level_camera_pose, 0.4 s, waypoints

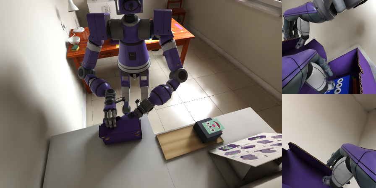R -146 628 344, 15 43 -89, 7 -90 -43, 18, tips 15 29 124, 22 63 125, 4 62 125, -13 61 121. L -134 775 404, -44 85 -30, 70 53 48, 12, tips 15 -34 124, 21 -61 125, 4 -61 125, -13 -62 121. Base. Camera 1644, -1 75 67, 100 1 0
R463657336515543411507410457018t500500500i500500500m500500500r500500500 L467694351456585470570553548012t500500500i500500500m500500500r500500500 B500500500

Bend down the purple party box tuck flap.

R461664337519547414513412454042t500492501i499511500m502519500r501515499 L467697352458586471571551548040t499527502i500499500r500501500
